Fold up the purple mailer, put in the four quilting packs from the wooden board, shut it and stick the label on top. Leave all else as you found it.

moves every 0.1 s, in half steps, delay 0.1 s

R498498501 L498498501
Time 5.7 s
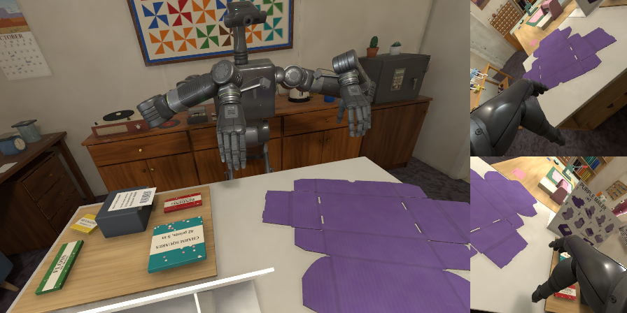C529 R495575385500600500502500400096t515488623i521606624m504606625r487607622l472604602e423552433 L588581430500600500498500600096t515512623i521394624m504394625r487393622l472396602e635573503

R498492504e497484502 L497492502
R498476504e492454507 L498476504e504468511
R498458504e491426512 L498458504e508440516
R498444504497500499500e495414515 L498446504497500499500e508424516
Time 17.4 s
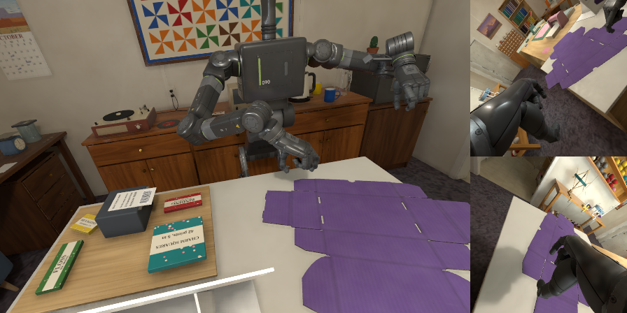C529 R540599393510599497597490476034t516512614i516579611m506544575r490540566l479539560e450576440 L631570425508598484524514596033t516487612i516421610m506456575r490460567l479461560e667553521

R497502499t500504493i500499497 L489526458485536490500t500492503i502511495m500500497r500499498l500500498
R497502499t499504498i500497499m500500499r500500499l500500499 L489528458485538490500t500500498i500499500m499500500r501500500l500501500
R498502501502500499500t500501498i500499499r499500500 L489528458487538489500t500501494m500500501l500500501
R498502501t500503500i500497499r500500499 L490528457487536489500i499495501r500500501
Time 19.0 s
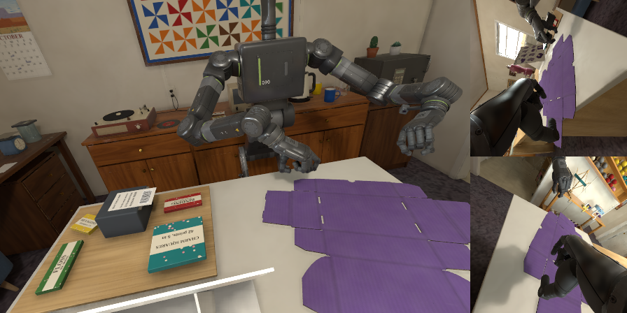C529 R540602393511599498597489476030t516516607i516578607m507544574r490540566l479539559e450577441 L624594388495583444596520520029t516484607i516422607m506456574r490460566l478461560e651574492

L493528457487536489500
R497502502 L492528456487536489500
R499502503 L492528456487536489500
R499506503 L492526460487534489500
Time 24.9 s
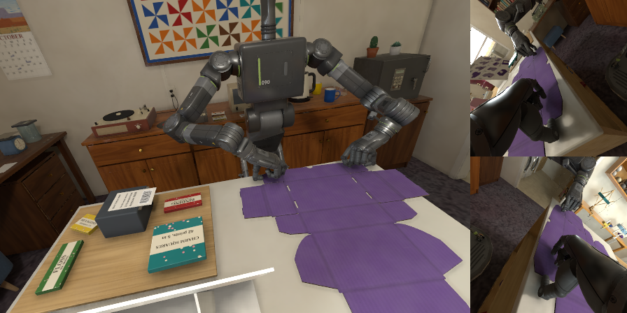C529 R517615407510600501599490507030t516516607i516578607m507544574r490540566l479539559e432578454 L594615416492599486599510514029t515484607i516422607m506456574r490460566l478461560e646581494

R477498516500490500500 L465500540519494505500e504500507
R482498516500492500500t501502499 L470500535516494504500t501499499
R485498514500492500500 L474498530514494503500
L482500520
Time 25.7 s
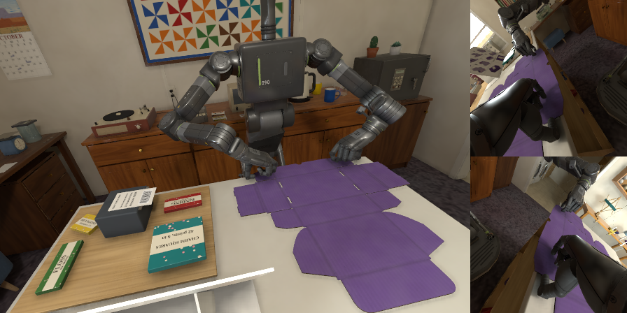C529 R511615410510600501599490514028t516518606i516578607m507544574r490540566l479539559e428576456 L589614424490599498597510520028t516482606i516422607m506456574r490460566l478461560e648580497

R476474491t500499500 L525474499t500501500
R467478461 L546478475
R459490429t500498500 L566490446
R455500406t500499500 L576500428t500501500
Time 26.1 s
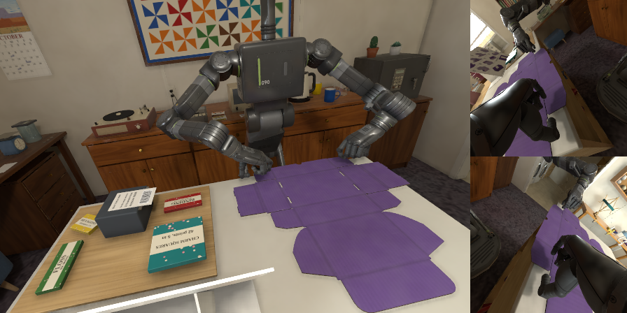C529 R505611403510600501599490514029t516517606i516578607m507544574r490540566l479539559e428573454 L598611420490599498597510520028t516483606i516422607m506456574r490460566l478461560e649578494

R453502402 L578502425
R452500405t500499500 L576500428
R456498415500500500500 L571498436
R471498448 L546498460
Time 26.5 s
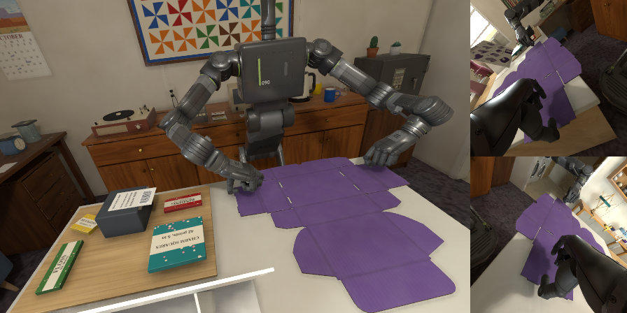C529 R496612385510599502598490514029t516516607i516578607m507544574r490540566l479539559e433571447 L611612406489599498597511520029t516483607i516422607m506456574r490460566l478461560e647575486

R489498481
hold
hold
hold
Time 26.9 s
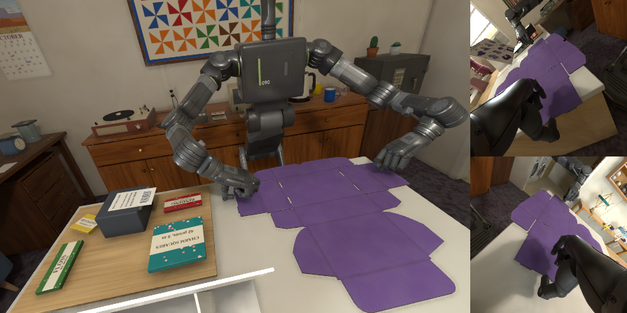C529 R494612381510599502598490514030t516516607i516578607m507544574r490540566l479539559e437570443 L616611403490599498597510520029t516483607i516422607m506456574r490460566l478461560e645573481

hold
hold
R502500499 L502500499
hold
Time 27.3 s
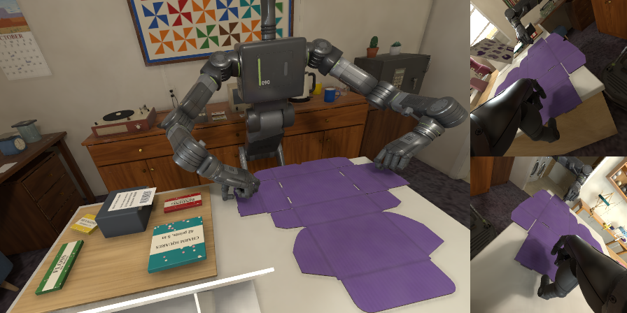C529 R494612381510599502598490514030t516516607i516578607m507544574r490540566l479539559e437570443 L616612402490599498597510520029t516483607i516422607m506456574r490460566l478461560e645573481

hold
L498498501
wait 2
R499510503 L495510503
R502520503 L492520502500498500500
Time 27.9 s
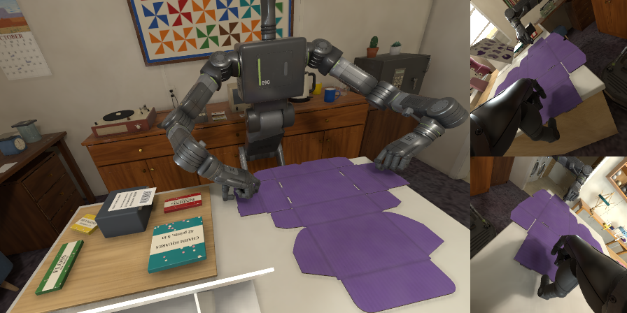C529 R494613380510599502598490514030t516516607i516578607m507544574r490540566l479539559e437570443 L616612402490599498597510520029t516483607i516422607m506456574r490460566l478461560e645573481

R504518502 L490518503
R504504502499500498500 L494504501
R507498503 L493498500
R508498505 L493498500
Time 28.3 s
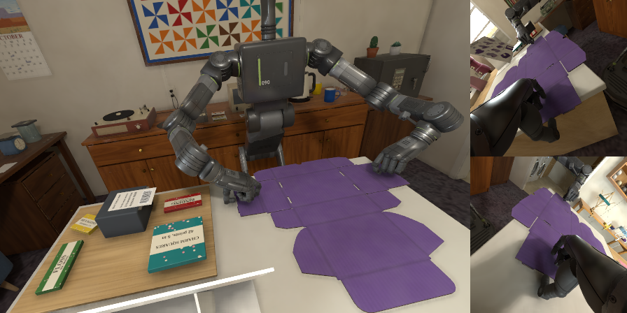C529 R495615381511599502598489514030t516516607i516578607m507544574r490540566l479539559e438571444 L614615402490599498597510521029t516483607i516422607m506456574r490460566l478461560e644574481

R508498505 L491498501
R507496503 L491498501
R507492503 L494492501499500503500
R505486501500500496500 L494486501499500505500t499500500
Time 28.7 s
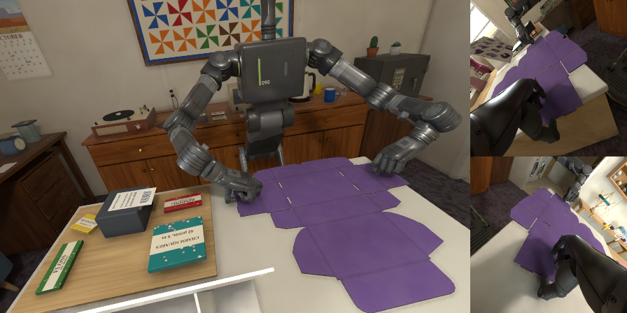C529 R496615381510599502598490514031t516515607i516578607m507544574r490540566l479539559e438571444 L613615402490599498597510521030t516485607i516422607m506456574r490460566l478461560e644574481

R504478502501500490500t500502499 L496478500498500508500
R504472502501498486500 L496474500497500514500
R507466503503498482500 L494466501495500519500t499497499
R510462505504500476500t499503499 L489462502496500524500
